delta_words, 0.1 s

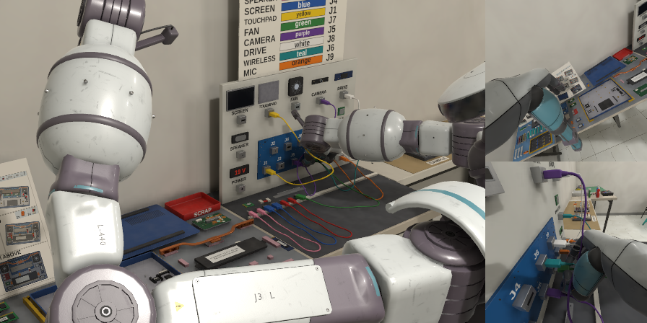R 238 818 2012, -30 82 50, 84 -1 54, 3, tips 23 41 132, 28 72 135, 9 55 79. L -241 405 1096, 0 100 0, 63 0 -78, 119, tips 21 14 152, 30 -130 154, 6 -130 154. Base. Camera 887, 1 38 93, 100 -1 0

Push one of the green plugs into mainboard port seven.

R down 2 away 2 tipaway 0 close 2t502512495i502488494m500500500 L right 0 B500500500
